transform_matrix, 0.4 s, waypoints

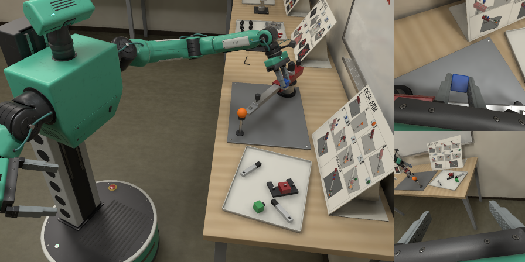R 404 -415 349, 62 65 -44, 67 -73 -12, 110. L 671 586 171, 55 -16 -82, -27 -96 1, 28. Base. Camera 930 -722 938, -36 69 -63, 88 47 1
right matrix: 0.400 0.673 0.622 0.404 0.224 -0.730 0.645 -0.415 0.889 -0.119 -0.443 0.349; gripper: 0.110
left matrix: 0.791 -0.269 0.549 0.671 -0.214 -0.963 -0.163 0.586 0.573 0.012 -0.820 0.171; gripper: 0.028
base: 0.000 0.000 0.000

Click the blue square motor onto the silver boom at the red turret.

right matrix: 0.400 0.673 0.623 0.404 0.224 -0.730 0.645 -0.415 0.889 -0.118 -0.443 0.349
left matrix: 0.800 -0.221 0.558 0.641 -0.178 -0.975 -0.131 0.674 0.573 0.005 -0.819 0.185; gripper: 0.001
base: 0.000 0.000 -0.001
